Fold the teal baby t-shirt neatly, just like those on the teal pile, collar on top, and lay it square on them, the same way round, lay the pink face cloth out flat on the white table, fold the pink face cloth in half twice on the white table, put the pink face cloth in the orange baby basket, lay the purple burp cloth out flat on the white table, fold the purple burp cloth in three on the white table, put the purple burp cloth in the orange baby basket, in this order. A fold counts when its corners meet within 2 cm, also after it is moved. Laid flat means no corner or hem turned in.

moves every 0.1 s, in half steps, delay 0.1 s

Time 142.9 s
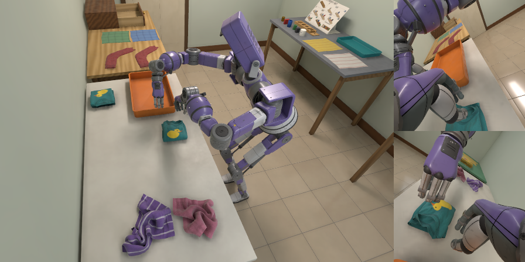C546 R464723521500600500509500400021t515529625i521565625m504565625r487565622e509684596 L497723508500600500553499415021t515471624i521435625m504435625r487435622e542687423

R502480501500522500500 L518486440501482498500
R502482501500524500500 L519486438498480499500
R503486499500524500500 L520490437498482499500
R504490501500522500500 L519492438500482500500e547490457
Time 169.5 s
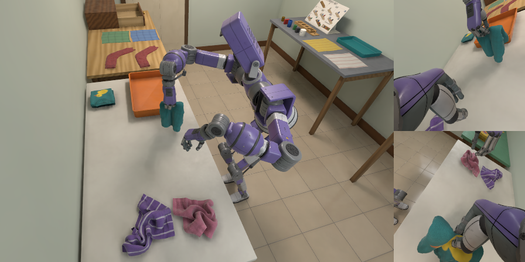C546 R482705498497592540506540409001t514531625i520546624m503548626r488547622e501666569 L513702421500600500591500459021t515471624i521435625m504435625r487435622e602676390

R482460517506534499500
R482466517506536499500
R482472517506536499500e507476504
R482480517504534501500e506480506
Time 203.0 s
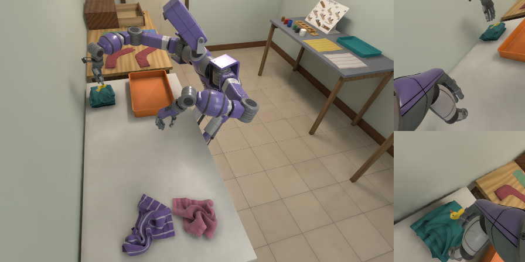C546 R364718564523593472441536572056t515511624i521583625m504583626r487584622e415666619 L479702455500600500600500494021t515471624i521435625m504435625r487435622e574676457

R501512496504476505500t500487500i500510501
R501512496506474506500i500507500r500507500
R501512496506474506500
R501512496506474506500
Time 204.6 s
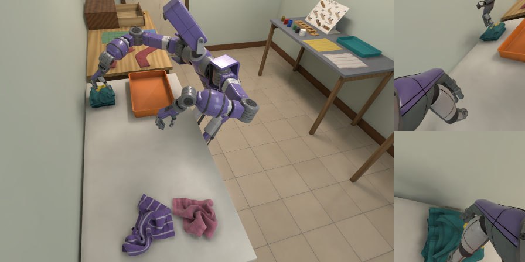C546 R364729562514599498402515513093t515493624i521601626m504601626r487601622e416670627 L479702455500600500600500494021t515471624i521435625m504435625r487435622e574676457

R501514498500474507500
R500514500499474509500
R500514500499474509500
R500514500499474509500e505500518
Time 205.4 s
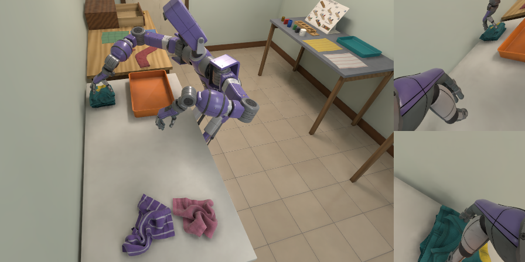C546 R364735562503600501403503476093t515493624i521601626m504601626r487601622e418672635 L479702455500600500600500494021t515471624i521435625m504435625r487435622e574676457

R500506500499490502500
hold
R500502500
hold
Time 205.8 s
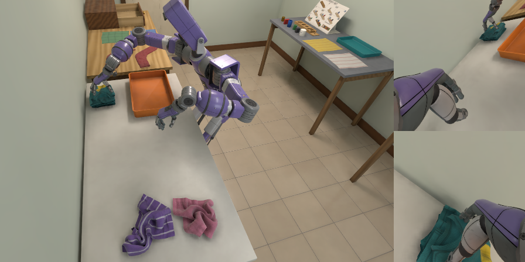C546 R364736562500600500405501468093t515493624i521601626m504601626r487601622e419673637 L479702455500600500600500494021t515471624i521435625m504435625r487435622e574676457

hold
R500502500
R500504500
R500508500
R500512500
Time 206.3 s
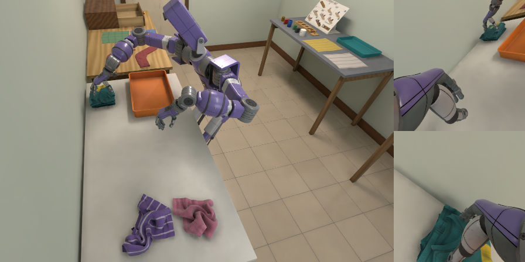C546 R364737562501600500405501468093t515493624i521601626m504601626r487601622e419674637 L479702455500600500600500494021t515471624i521435625m504435625r487435622e574676457

R500514500
R500514500
R500514500499500502500i500502499r500499500
R500516500t500505501i500499500m500499500r500496500
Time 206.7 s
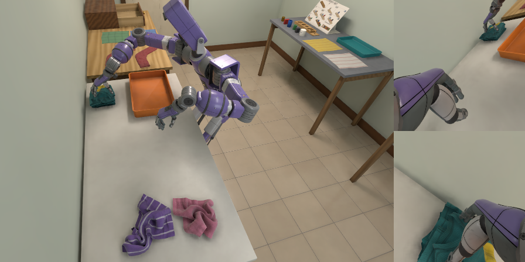C546 R364740562500600500405500468093t515493624i521602626m504601626r487601622e418675637 L479702455500600500600500494021t515471624i521435625m504435625r487435622e574676457

R499516502t500510502i500497501m500498500
R499512502
R500508500m500498500
R500506500t500501500r500499500
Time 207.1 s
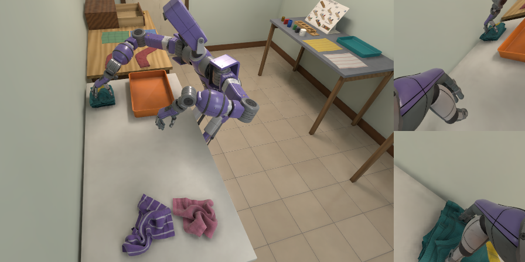C546 R364742562500600500405500468083t515501626i521598627m504599626r487598622e418676637 L479702455500600500600500494021t515471624i521435625m504435625r487435622e574676457

Rt500498500i500501500
R500502500t500497500i500502500
Rt500497499i500502499m500501500r500499500
hold
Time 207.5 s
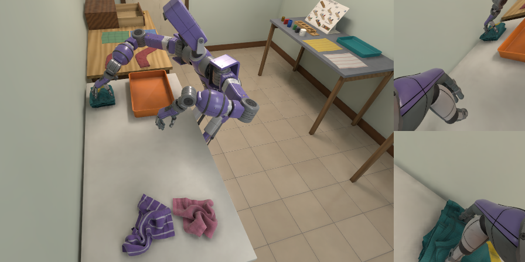C546 R364743562500600500405500468085t515499626i521599626m504599626r487597622e418676637 L479702455500600500600500494021t515471624i521435625m504435625r487435622e574676457

hold
Rm500499500r500499500
hold
Rt500499500r500499500
R499500497r500499500
R498500496t500499500
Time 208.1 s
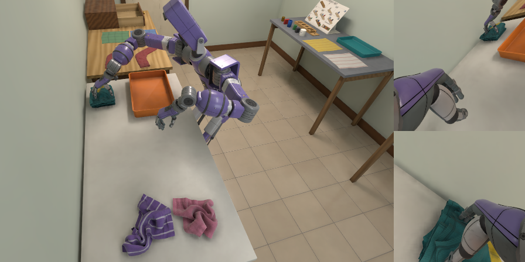C546 R364743562500600500405500468087t515497625i521600626m504599625r488596622e418676636 L479702455500600500600500494021t515471624i521435625m504435625r487435622e574676457

R499502494i500501500
R497502493t500499500
R497500491
R497500491
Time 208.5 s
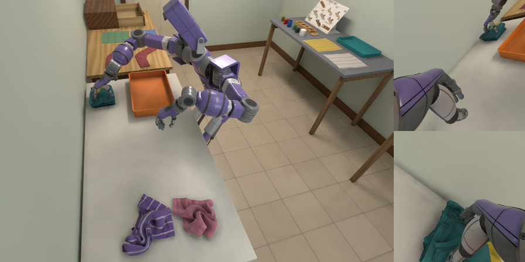C546 R363743561500600500405500468089t515496625i521601626m504598626r488595622e418676635 L479702455500600500600500494021t515471624i521435625m504435625r487435622e574676457

R497500491
R495500490
R496500488
R496502488
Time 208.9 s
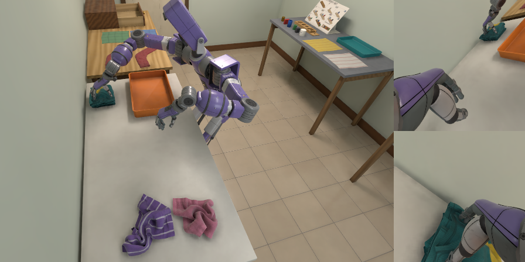C546 R362743559500600500405500468089t515495625i521601626m504598626r488595622e417676633 L479702455500600500600500494021t515471624i521435625m504435625r487435622e574676457

R497502491
R497500493502500501500
R497500493
hold
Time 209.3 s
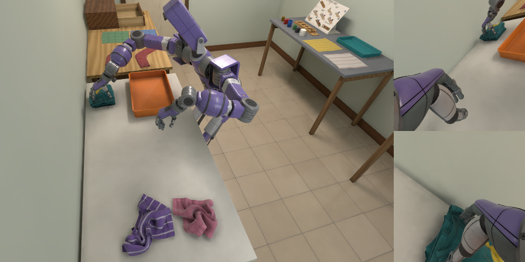C546 R362743557500600500405500468089t515495625i521601626m504598626r488595622e417676631 L479702455500600500600500494021t515471624i521435625m504435625r487435622e574676457

R499500497
hold
hold
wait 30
R498500496
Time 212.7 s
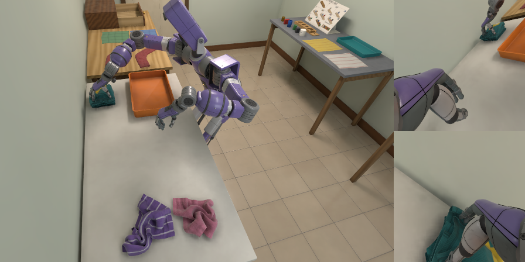C546 R362743556500600500405500468089t515495625i521601626m504598626r488595622e416676630 L479702455500600500600500494021t515471624i521435625m504435625r487435622e574676457

R498500492498500499500
R499500487
R499500487e498490489
Re498490492
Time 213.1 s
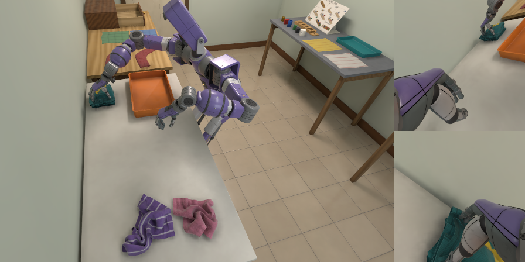C546 R361743554500600500405500468089t515495625i521601626m504598626r488595622e416676629 L479702455500600500600500494021t515471624i521435625m504435625r487435622e574676457

hold
hold
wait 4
R500492500
R500482500
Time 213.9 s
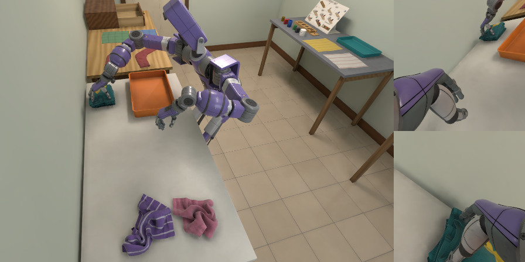C546 R361743554500600500405500468089t515495625i521601626m504598626r488595622e416675628 L479702455500600500600500494021t515471624i521435625m504435625r487435622e574676457

R500468500
R502460501
R505456503501498498500t500497499m500503500r500507500
R506454509
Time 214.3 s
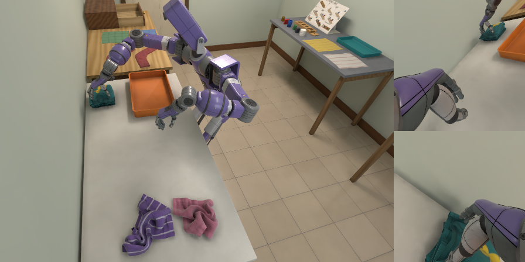C546 R361737554500600500405500469089t515495625i521601626m504598626r488595622e416673629 L479702455500600500600500494021t515471624i521435625m504435625r487435622e574676457

R510454518500498500500
R515458531500498500500
R519460541500496500500
R520460546500494500500
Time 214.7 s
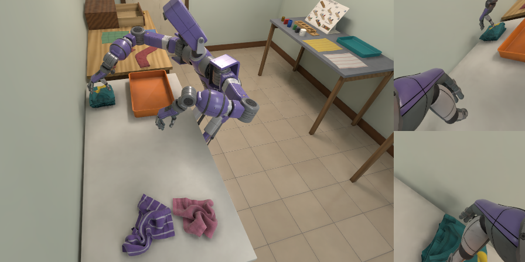C546 R363728558500600500406500467093t515493624i521601626m504601626r487602622e418671635 L479702455500600500600500494021t515471624i521435625m504435625r487435622e574676457

R519464548
R517468547500496500500
R516472546501494498500
R513472546501494498500
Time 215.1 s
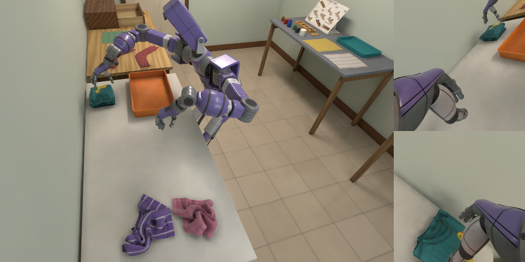C546 R367721567500600500407500464093t514492624i521601626m504601626r487602622e423670645 L479702455500600500600500494021t515471624i521435625m504435625r487435622e574676457

R511472545500494500500
R510474547
R508476550500496500500
R508478550501494498500
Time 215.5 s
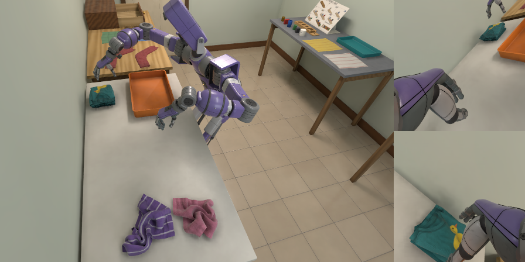C546 R370715577500600500408500460093t514492624i521601626m504601626r488602622e428671654 L479702455500600500600500494021t515471624i521435625m504435625r487435622e574676457

R506482549501494498500
R505486544500494500500
R504490534
R502494523500498500500
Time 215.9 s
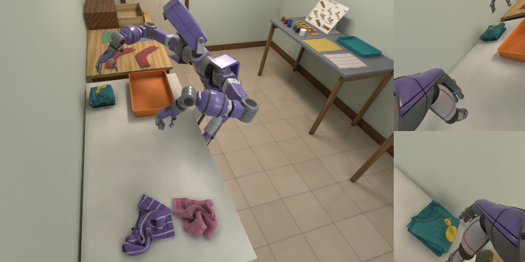C546 R371711587500600500410500456093t515492624i521601626m504601626r488602622e433673661 L479702455500600500600500494021t515471624i521435625m504435625r487435622e574676457

R501496510
hold
R500500500
hold
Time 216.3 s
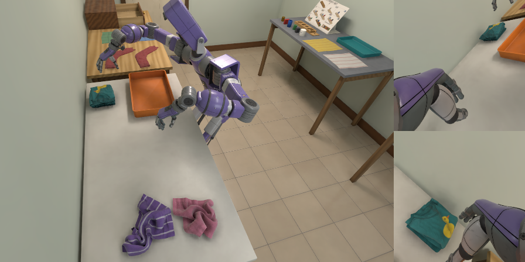C546 R372710590500600500410500456093t515492624i521601626m504601626r488602622e435673663 L479702455500600500600500494021t515471624i521435625m504435625r487435622e574676457

hold
B500501500
B500503499
B499505499
B499507498
B499509498
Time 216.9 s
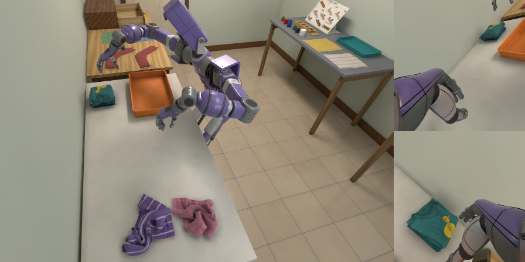C546 R373710590500600500410500456093t515492624i521601626m504601626r488602622e436673662 L480702454500600500600500494021t515471624i521435625m504435625r487435622e574676457

B499510497
B499512497
B499514496
B499517495
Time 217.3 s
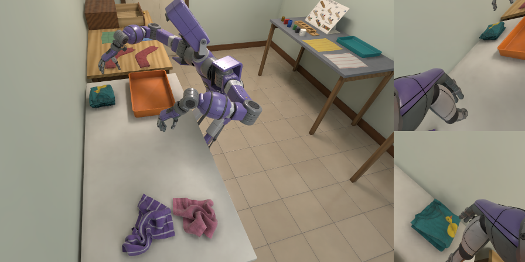C546 R376710588500600500410500457093t515492624i521601626m504601626r488602622e439673660 L482702452500600500600500493021t515471624i521435625m504435625r487435622e576676453

B499519495
B498520495
B498521495
B498523494
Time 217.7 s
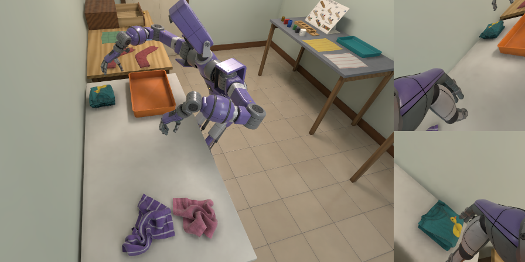C546 R381710584500600500409500458093t515492624i521601626m504601626r488602622e446673656 L485702446500600500600500492021t515471624i521435625m504435625r487435622e579676447

B498525493
B498526493
B498528492
B498529492
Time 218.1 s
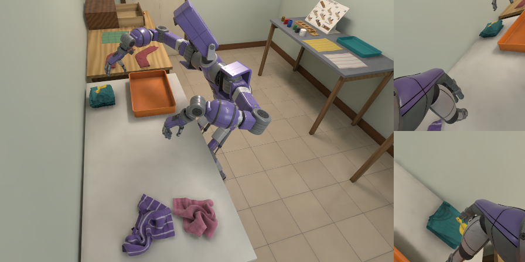C546 R388710579500600500409500460093t515492624i521601626m504601626r488602622e454673650 L490702439500600500599500490021t515471624i521435625m504435625r487435622e583676438

B497532491
B497533492
B497534491
B497534491
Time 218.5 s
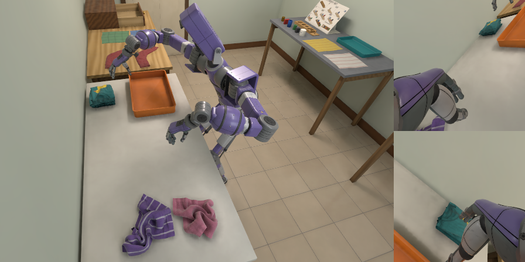C546 R397710573500600500408500462093t515492624i521601626m504601626r488602622e464673642 L495702431500600500599500487021t515471624i521435625m504435625r487435622e588676428

B497536490
B497537490
B497539490
B497540489
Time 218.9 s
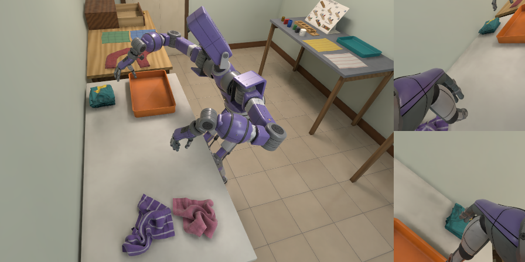C546 R407710566500600500406500465093t515492624i521601626m504601626r488602622e475673633 L501702421500600500599500484021t515471624i521435625m504435625r487435622e594676415

B497540489
B497540489
B497541490
B497542489
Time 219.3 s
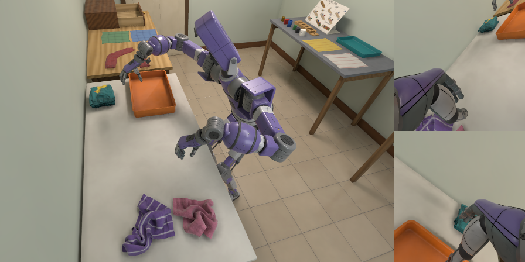C546 R417710557500600500405500467093t515492624i521601626m504601626r488602622e488673622 L507702409500600500598500481021t515471624i521435625m504435625r487435622e600676401

B497542489
B497542488
B496542489
B496543488
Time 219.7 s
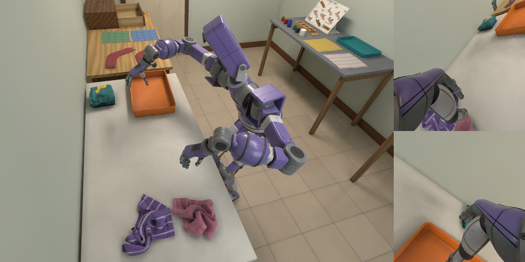C546 R428710548500600500404500471093t515492624i521601626m504601626r488602622e501673611 L512702397500600500598500478021t515471624i521435625m504435625r487435622e605676386

B497543489
B497543488
B497542489
B496542489
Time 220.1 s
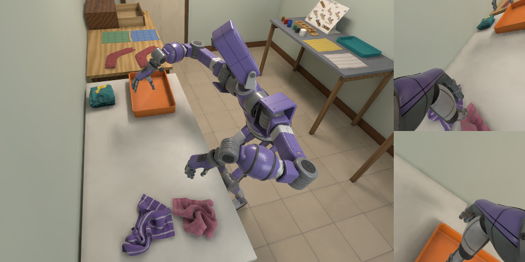C546 R439710538500600500403500474093t515492624i521601626m504601626r488602622e514673598 L518702384500600500597500475021t515471624i521435625m504435625r487435622e610676370

B497542489
B497542489
B497541489
B497540489
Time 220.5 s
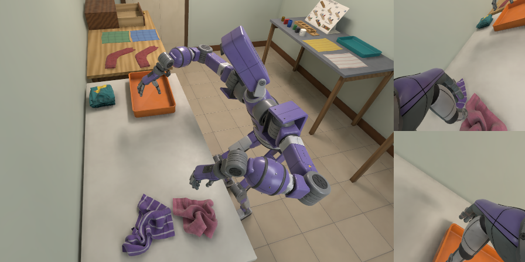C546 R449710527500600500403500477093t515492624i521601626m504601626r488602622e526673586 L523702372500600500596500472021t515471624i521435625m504435625r487435622e615676354

B497539489
B497539490
B496539490
B497537490
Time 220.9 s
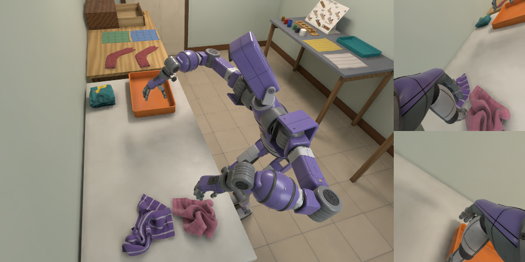C546 R458710518500600500402500480093t515492624i521601626m504601626r488602622e537673574 L528702360500600500595500469021t515471624i521435625m504435625r487435622e619676340

B497536490
B497535491
B497534491
B498533491
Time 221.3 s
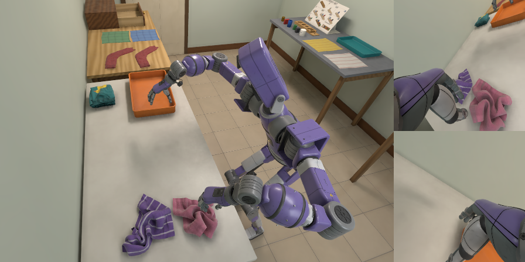C546 R466710509500600500402500483093t515492624i521601626m504601626r488602622e547673562 L531702349500600500594500466021t515471624i521435625m504435625r487435622e622676326

B498532491
B498530492
B497528493
B497527493
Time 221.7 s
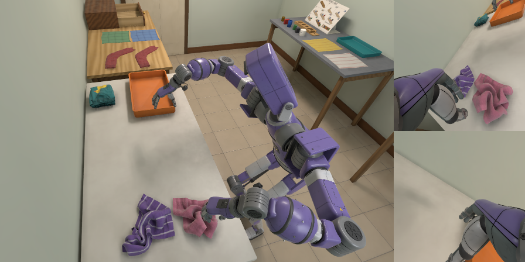C546 R473710501500600500401500485093t515492624i521601626m504601626r488602622e555673552 L534702339500600500593500464021t515471624i521435625m504435625r487435622e624676314

B498526493
B498524493
B498522494
B498520495
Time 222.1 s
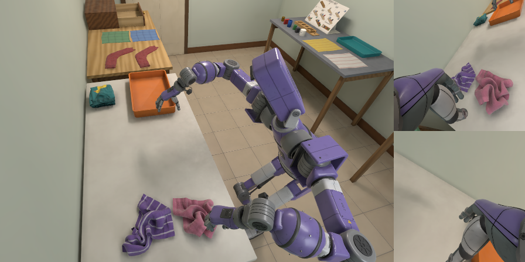C546 R478710494500600500401500487093t515492624i521601626m504601626r488602622e562673543 L537702331500600500593500462021t515471624i521435625m504435625r487435622e626676304

B499519495
B499517495
B499515496
B499513497
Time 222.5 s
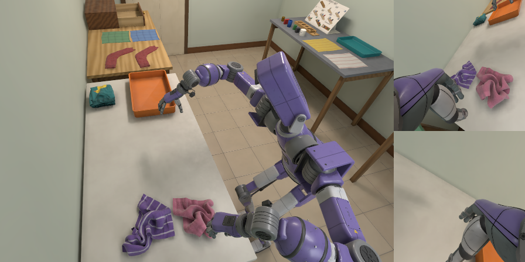C546 R482710489500600500401500488093t515492624i521601626m504601626r488602622e566673537 L538702326500600500592500461021t515471624i521435625m504435625r487435622e627676297

B499511497
B499509497
B499507498
B499505499
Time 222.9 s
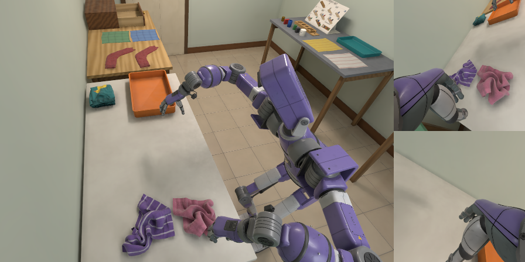C546 R484710487500600500401500489093t515492624i521601626m504601626r488602622e569673533 L539702323500600500592500460021t515471624i521435625m504435625r487435622e628676292

hold
hold
hold
R500500488t500504501i500497500m500497500r500497500 L498502503t500504500i500496500m500496500r500496500
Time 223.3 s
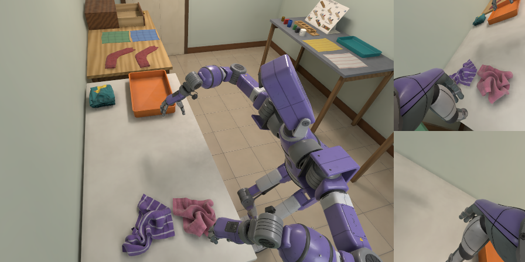C546 R485710486500600500401500489093t515492624i521601626m504601626r488602622e570673532 L539702322500600500592500460021t515471624i521435625m504435625r487435622e628676291

R502500471t500510500i500492500m500492500r500492500 L496506502500502500500
R505500448500502500500t500512500i500489500m500489500r500489500 L492510505500504500500
R506502435t500510500i500490500m500488500r500489500 L490512508500506500500
R506504421500502500500t500510500i500490500m500488500r500489500 L489516510500506500500
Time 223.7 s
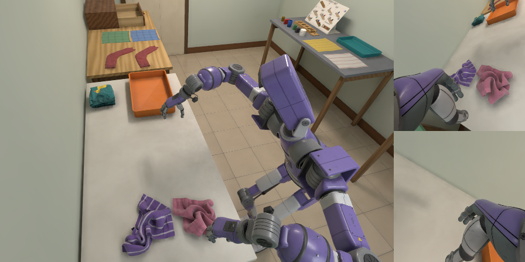C546 R486710479500600500400500490073t515503625i521591626m504592626r488592622e567673531 L538704323500600500591500458029t515475624i521431625m504431625r487431622e627676291

R507506412500504500500t500512500i500490500m500488500r500488500 L488520511500508500500
R509508408t500510500i500490500m500488500r500488500 L485520512500508500500
R509510406500502500500t500510500i500489500m500488500r500488500e448480459 L484520513500508500500
R509510408500502500500t500509500i500489500m500494500r500490500 L484520513500508500500
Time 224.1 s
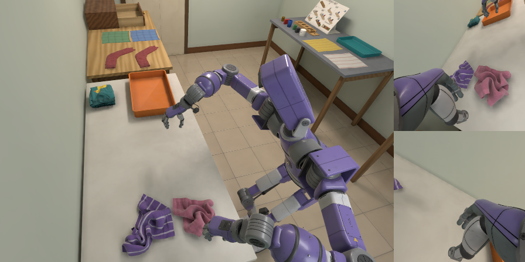C546 R487711461500600500400500492047t515515625i521579626m504577626r488578622e558670525 L535707325500600500588500453029t515475624i521431625m504431625r487431622e624677292

R510512411t500508500i500493500m500494500r500495500 L486522515502508501500
R510516411500502500500t500503500i500496500r500497500 L486524515502508501500
R509514408i500497499m500498499 L486524515500510500500
R509514413500502500500t501506499i500495499m500497499e452486438 L486524515500510500500
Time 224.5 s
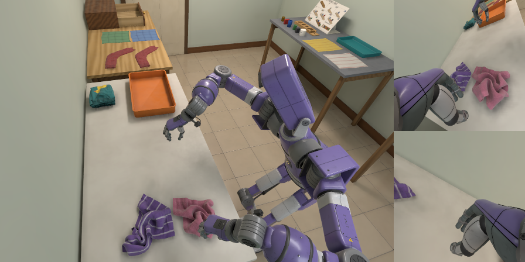C546 R489714442500600500400500494032t515523625i521570626m504569626r488570622e547667514 L532712328500600500585500448029t515475624i521431625m504431625r487431622e621679292

R511516414t500502500i501500500m500499500 L485524516500510500500
R511516414500502500500m500500501 L485524516500508500500
R512518412i500502500m500501500 L484524518500508500500
R511522414500502500500e462502423 L484526518500510500500
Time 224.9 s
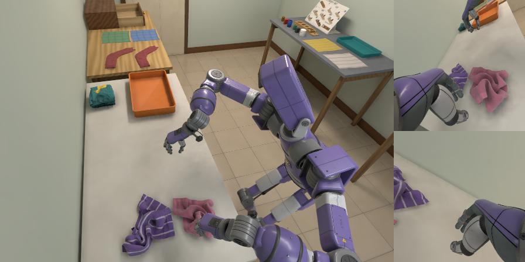C546 R492717424500600500400500495028t515525625i521569626m504569626r488570622e537666500 L529717332500600500582500442029t515475624i521431625m504431625r487431622e617681293

R511526414e466504423 L484528518500510500500
R511532414499502502500e470504418 L484528518500510500500
R511538417 L482530520500510500500
R512538419 L482528520500512500500
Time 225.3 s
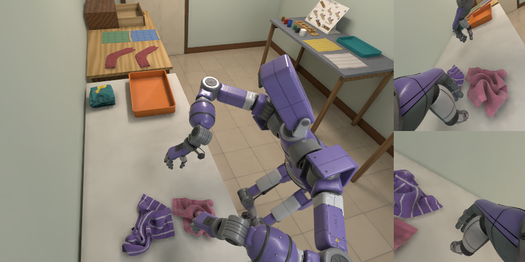C546 R494723406500600500400500497029t515525625i521569625m504569625r488570622e529666483 L526723336501600500577499436029t515475624i521431625m504431625r487431622e612683294

R512540419 L484528521500512500500
R512540427 L485528519499510502500
R510536437498502499500e494516432 L487526516499508502500
R507528452 L489518514502506501500
